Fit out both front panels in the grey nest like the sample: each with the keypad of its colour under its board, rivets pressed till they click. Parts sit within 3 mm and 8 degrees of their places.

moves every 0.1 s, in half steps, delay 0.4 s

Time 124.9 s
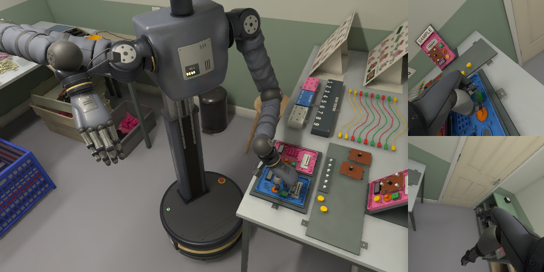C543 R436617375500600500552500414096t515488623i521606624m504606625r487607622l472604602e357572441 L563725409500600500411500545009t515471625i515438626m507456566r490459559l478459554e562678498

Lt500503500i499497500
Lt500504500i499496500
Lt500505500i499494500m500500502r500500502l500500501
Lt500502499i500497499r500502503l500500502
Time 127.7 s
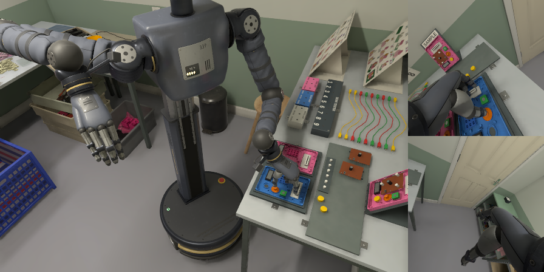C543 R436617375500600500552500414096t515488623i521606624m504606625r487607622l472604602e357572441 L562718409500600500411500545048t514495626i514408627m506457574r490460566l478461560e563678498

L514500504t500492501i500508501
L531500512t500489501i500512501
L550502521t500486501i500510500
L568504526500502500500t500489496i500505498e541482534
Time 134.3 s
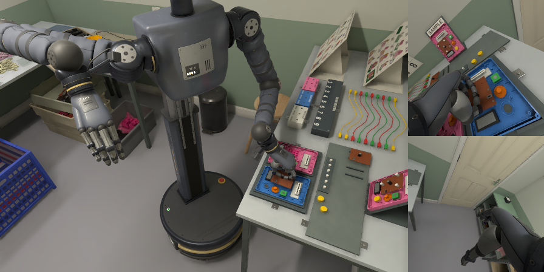C543 R436617375500600500552500414096t515488623i521606624m504606625r487607622l472604602e357572441 L565726426502600496411503545002t518466606i519443608m507455562r490458556l478458551e563677518

L502502501498498499500
L500506500
L498510501498496499500
L500510500497494497500
L501508502498496499500
L501508502496498501500
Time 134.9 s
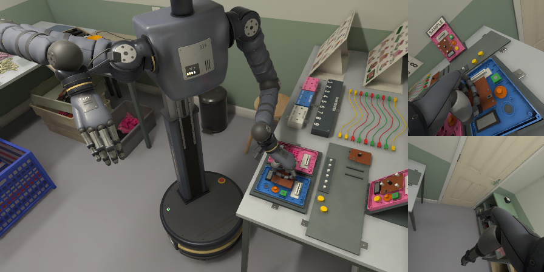C543 R436617375500600500552500414096t515488623i521606624m504606625r487607622l472604602e357572441 L565726426502600495410504544002t518466606i519443608m507455562r490458556l478458551e563677518

L502506501
L506502500t502496499i500506497r500499499
L507502502
L507502502502500499500
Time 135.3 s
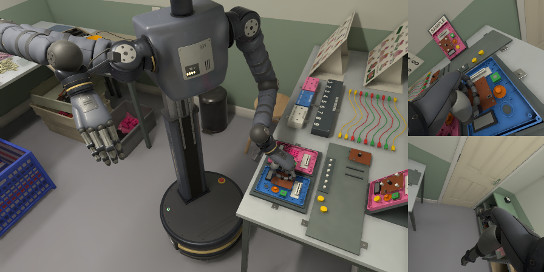C543 R436617375500600500552500414096t515488623i521606624m504606625r487607622l472604602e357572441 L565728426503600493409506541002t518466606i519443608m507455562r490458556l478458551e562678519

L504502501505500496500
L502502499507500496500
L499502498
L498502499502500499500
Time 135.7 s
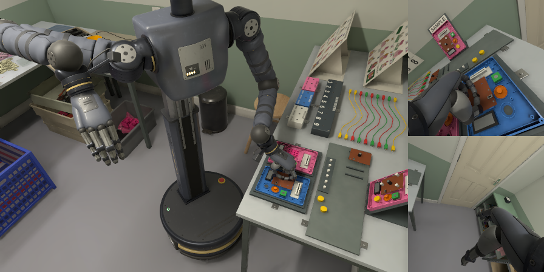C543 R436617375500600500552500414096t515488623i521606624m504606625r487607622l472604602e357572441 L566729426503600493409506541002t519466606i519444607m507455562r490457556l478458551e562678519

L498502499
L498502499
hold
hold
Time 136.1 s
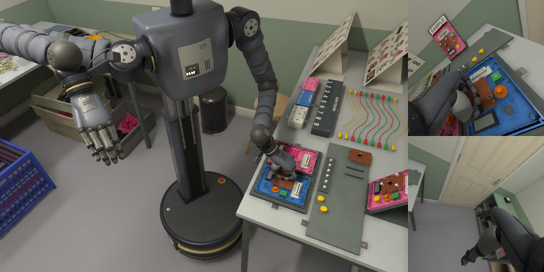C543 R436617375500600500552500414096t515488623i521606624m504606625r487607622l472604602e357572441 L566729426505600496409506542002t519466606i519444607m507455562r490457556l478458551e561678517

Lt500495498i501504498
Lt500498499i500502499
Lt500501500i500499500
Lt501502500i500498500
Lt501504501i500497500
Lt500505502i499496500
hold
Lt500504501
Lt500504500
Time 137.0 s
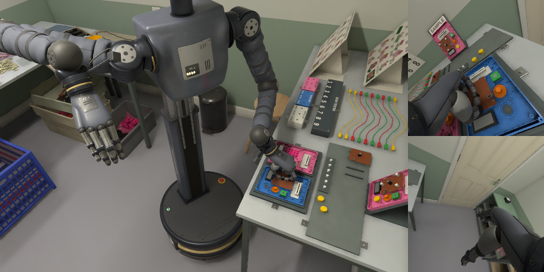C543 R436617375500600500552500414096t515488623i521606624m504606625r487607622l472604602e357572441 L566729426505600496409506542004t519467606i518442608m507455562r490457556l478458551e561678517

L500494500
L501482502t500503500
L509468503t500499500i500498500m500501503r500502502l500501502
L521460508t499497500m500502507r500501504l500501503
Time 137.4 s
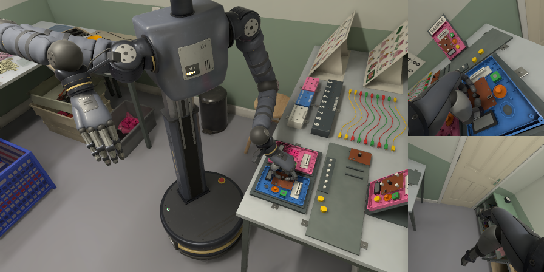C543 R436617375500600500552500414096t515488623i521606624m504606625r487607622l472604602e357572441 L566729426505600496409506542009t519470607i518438608m507455562r490457556l478458551e561678517

L548466515501502502500m500502508r500503505l501502506e541478517
L578482525m500501507r500501506l501501504e555466532
L596494530501502502500m500500505r500500504l500500503e556460540
L600500535501504502500r500500504l500500502e552458543
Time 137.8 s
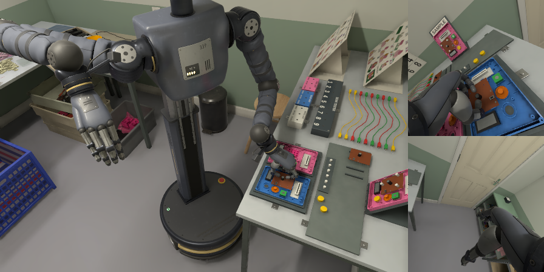C543 R436617375500600500552500414096t515488623i521606624m504606625r487607622l472604602e357572441 L567724427505600496409506542012t519473606i518437608m507455564r490458557l478459552e563677518

L600500535501504502500r500500502e551456539
L600498533501502502500r500500502e548454534
L599498531501502502500m500500501l501500501e543452531
L600500533501502502500r500500501e540452528
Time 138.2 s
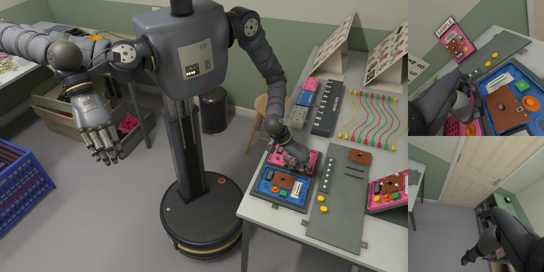C543 R436617375500600500552500414096t515488623i521606624m504606625r487607622l472604602e357572441 L581721431504600497410505543009t518471606i518436608m507457572r490460563l478460557e572671524

L600500535502502501500e536454523
L600500535502504501500l500501501e533456519
L600500533e531458514
L599500531501502502500
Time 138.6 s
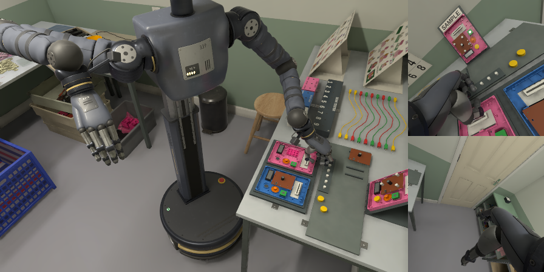C543 R436617375500600500552500414096t515488623i521606624m504606625r487607622l472604602e357572441 L606720439502600497411503545009t518470606i518436608m507457574r490459565l479460558e585659533

L599500531501502502500
L599500531500502500500
L588510530500502500500
L572520525
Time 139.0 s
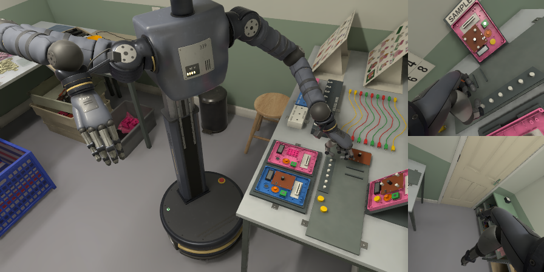C543 R436617375500600500552500414096t515488623i521606624m504606625r487607622l472604602e357572441 L625721446501600499412501547009t518470606i518436608m507457574r490460566l479461559e590651536

L542522515
L514518504
hold
L498502501
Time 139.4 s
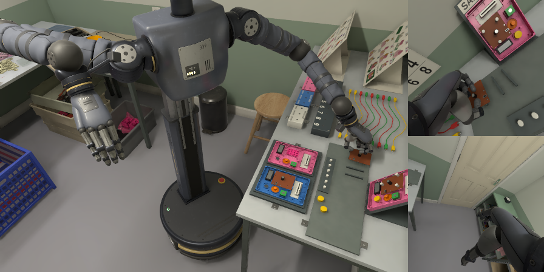C543 R436617375500600500552500414096t515488623i521606624m504606625r487607622l472604602e357572441 L648722453499600499413500549009t518470606i518436608m507457574r490460566l478461560e595646534

hold
hold
hold
L500506500
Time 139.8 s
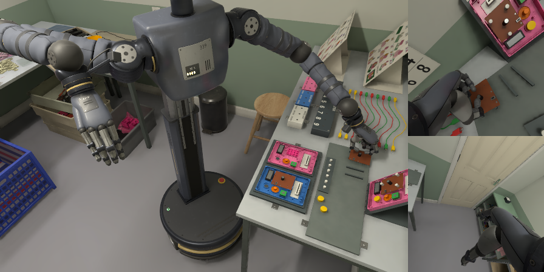C543 R436617375500600500552500414096t515488623i521606624m504606625r487607622l472604602e357572441 L652725454499600499413500549009t518470606i518436608m507457574r490460566l478461560e595647533

L500514500
L500520500501500502500
L500522500
L501518502
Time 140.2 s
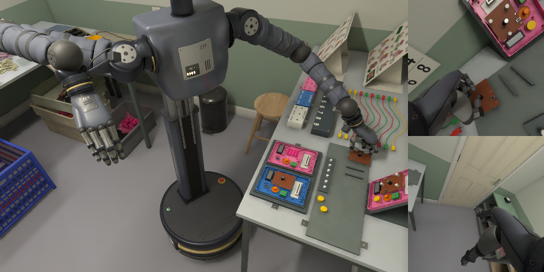C543 R436617375500600500552500414096t515488623i521606624m504606625r487607622l472604602e357572441 L652726454500600499413500549009t518470606i518436608m507457574r490460566l478461560e595647533

hold
L500502500
hold
hold
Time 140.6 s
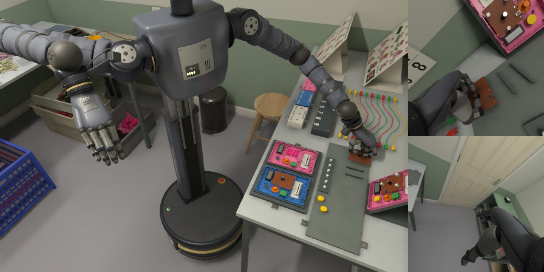C543 R436617375500600500552500414096t515488623i521606624m504606625r487607622l472604602e357572441 L652730454499600499413499549009t518470606i518436608m507457574r490460566l478461560e594649531

hold
Lt499495500i500505500
hold
Lt500496500i501505500
Li501505500
Li500501500
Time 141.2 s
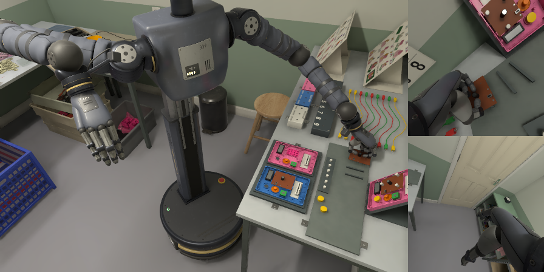C543 R436617375500600500552500414096t515488623i521606624m504606625r487607622l472604602e357572441 L652730454499600499413499549008t518470606i518437608m507457574r490460566l478461560e594650531

Lt500501499i500502499m500500499
Lt500498497i500503497m500500497r500500497l501499498
Lt501497497i501505497
L500496500t501495498i501505498m500500497r500500497l501499497
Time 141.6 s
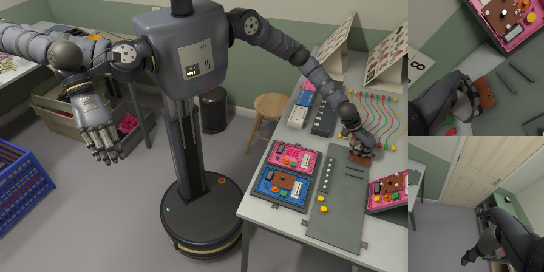C543 R436617375500600500552500414096t515488623i521606624m504606625r487607622l472604602e357572441 L652730454499600499413499549002t517466607i519442608m507457574r490460566l478461560e594650531

L500488500m500500497r500500497
L494476502t500496499m500500497l500500498
L484462503t500495499i501505498m500500497r500500497l500500498
L460462506m500500497l500500498
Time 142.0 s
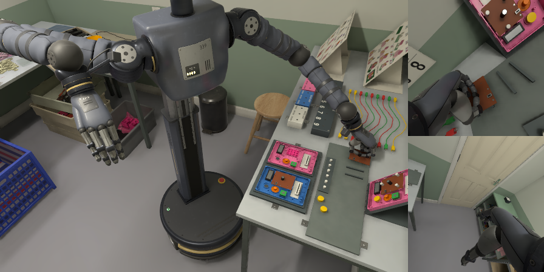C543 R436617375500600500552500414096t515488623i521606624m504606625r487607622l472604602e357572441 L652730454499600499413499549001t518466605i519442607m507457572r490460563l479460558e594650531

L427474507499500498500t500495498i501506498m500500497r500499497l500499498e494478543
L403488510498498499500e488486543
L395496512i501506497m500500497r500499497l500499498
L393500513498498501500
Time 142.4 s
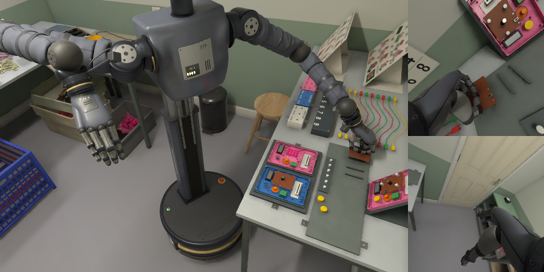C543 R436617375500600500552500414096t515488623i521606624m504606625r487607622l472604602e357572441 L649724455499600499413500549001t518466606i519443608m507457568r490460560l479460555e595647534

L393500511
L393502511500498500500m500498499r500499499l500499499
L395502510499498498500
L393502511498498499500e466524518
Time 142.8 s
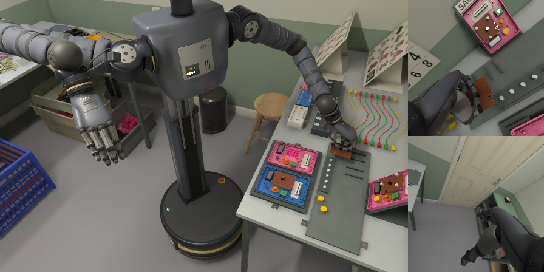C543 R436617375500600500552500414096t515488623i521606624m504606625r487607622l472604602e357572441 L625722458500600498412501547001t517466606i519443608m507457564r490459557l478459552e591644545

L393500513498498501500
L403506510500498500500
L415516509500498500500
L439520506
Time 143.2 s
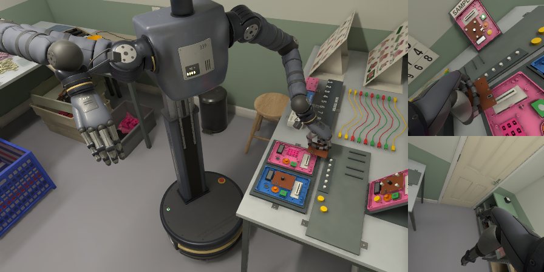C543 R436617375500600500552500414096t515488623i521606624m504606625r487607622l472604602e357572441 L605722460501600497411503546002t517466606i519443608m507455563r490458556l478458551e585647549

L472518504
L494514502
hold
hold
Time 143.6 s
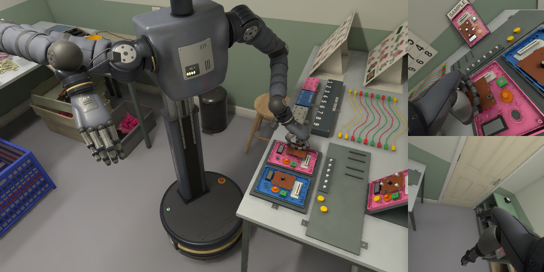C543 R436617375500600500552500414096t515488623i521606624m504606625r487607622l472604602e357572441 L584724462502600496411503545002t517466606i519443608m507455563r490458556l478458551e574656553

hold
hold
hold
hold
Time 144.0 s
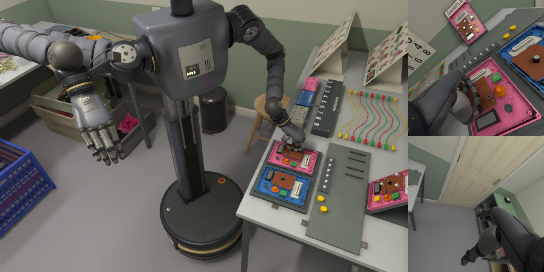C543 R436617375500600500552500414096t515488623i521606624m504606625r487607622l472604602e357572441 L583726462501600496411503545002t517466606i519443608m507455563r490458556l478458551e573656553

L500502500
L500504500498498499500
L500508500495496497500
L500510500495496497500
L500508500496498499500
L500506500
L502506501498500501500
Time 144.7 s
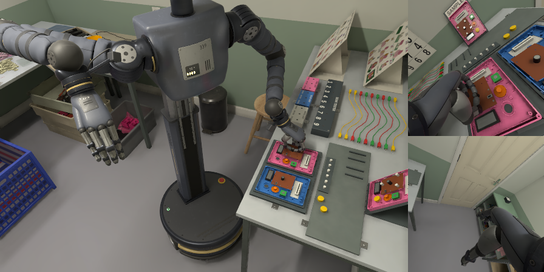C543 R436617375500600500552500414096t515488623i521606624m504606625r487607622l472604602e357572441 L583727462502600495410504544002t517466606i519443608m507455563r490458556l478458551e572657553

L504504501
L507502502
L507502502502500499500
L502502501506500498500
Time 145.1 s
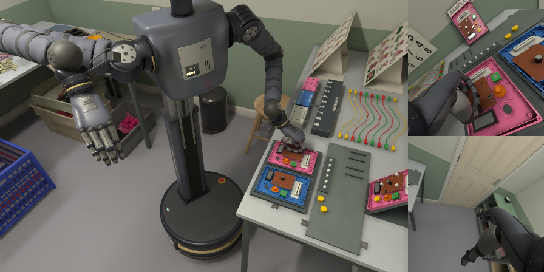C543 R436617375500600500552500414096t515488623i521606624m504606625r487607622l472604602e357572441 L583728462503600492410506542002t517466606i519443608m507455563r490458556l478458551e571658553

L500502500507500496500
L498502499
L498500499502500499500t501497499i500504497r499499500
L498500499t501499500i500503498m500501502r499500501l501501501
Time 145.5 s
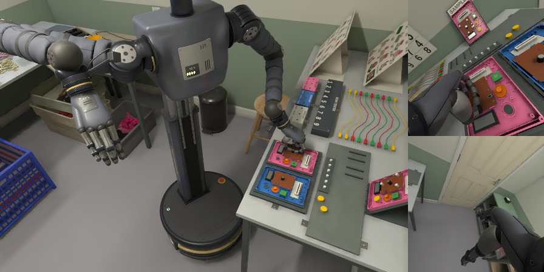C543 R436617375500600500552500414096t515488623i521606624m504606625r487607622l472604602e357572441 L584729462503600492410506543002t517466606i519443608m507455563r490458556l478458551e571657553

Lm500501503r500500502l501501502
Lm500501503r500501503l501501502
Lm500500503
Li500502499m500500501
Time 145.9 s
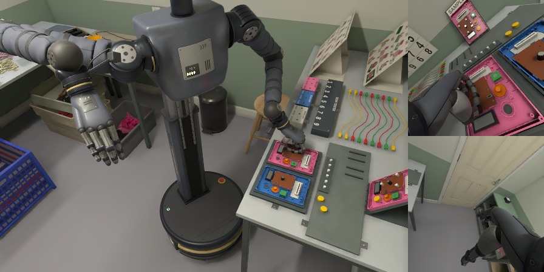C543 R436617375500600500552500414096t515488623i521606624m504606625r487607622l472604602e357572441 L584729462505600496410506543002t518466606i518443608m507455563r490457556l478458551e571659552

Lt500499500i500501500m500500499r500500499
Lt500501500i500499500l500500499
Lt500502500i500498500
Lt500504500i500497499
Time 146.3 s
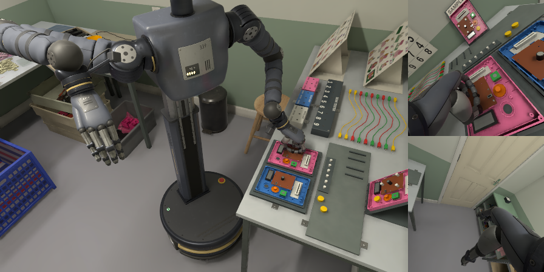C543 R436617375500600500552500414096t515488623i521606624m504606625r487607622l472604602e357572441 L584729462504600496410506543002t518466606i518442608m507456566r490458559l479459553e571659552

Lt500505500i499496499
Lt500502500i499495500m500500502r500500501l500500501
Lm500500504r500500502
L500498500l500500502
L500490500r500500502e508494500
L502480499m500500503r500501503l500500502e513490500
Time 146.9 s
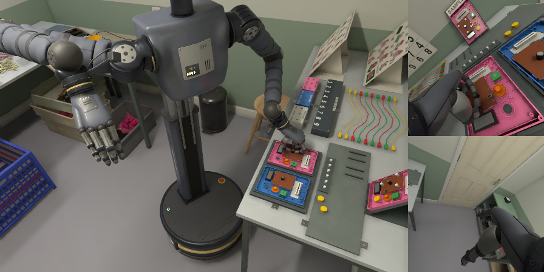C543 R436617375500600500552500414096t515488623i521606624m504606625r487607622l472604602e357572441 L584729462504600496410506543008t518470606i518439607m507456565r490459558l478459553e571659552

L510470497m500500504r500501505e516486499
L524466491l500500502
L551474483502500501500m499500502r500500502
L574488474503500503500m499500502r500500502l500500502
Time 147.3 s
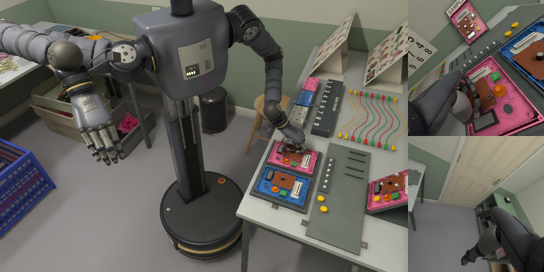C543 R436617375500600500552500414096t515488623i521606624m504606625r487607622l472604602e357572441 L584728462504600496410506543010t518470606i518436608m507456569r490459560l478459554e571658552

L587496470503502503500
L593498468503502503500m500500501l501502502
L593500468503502503500l501502502
L587504470503502503500
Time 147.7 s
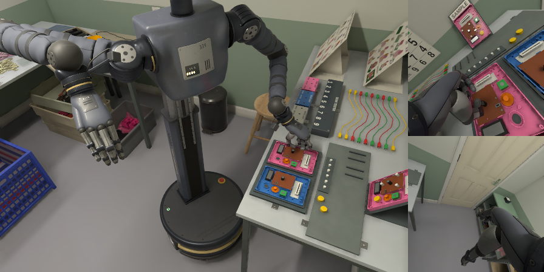C543 R436617375500600500552500414096t515488623i521606624m504606625r487607622l472604602e357572441 L589722460504600496410505543010t518470606i518436608m507456573r490460565l478459557e576655551

L572514475
L553524482501500502500e512504471
L527522492
L508512498
